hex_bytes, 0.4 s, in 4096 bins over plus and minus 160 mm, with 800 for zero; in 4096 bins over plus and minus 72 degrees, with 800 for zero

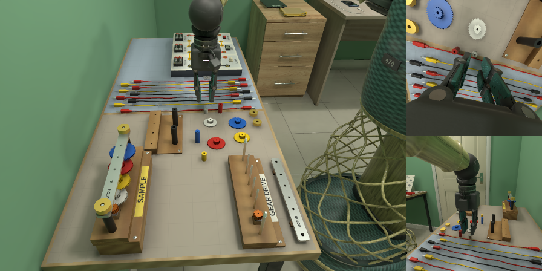R 8 435 709, 0 100 -1, -100 0 -4, 25. Camera 499, 0 65 76, 100 -1 0

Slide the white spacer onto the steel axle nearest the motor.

7CA801832800800800C6D
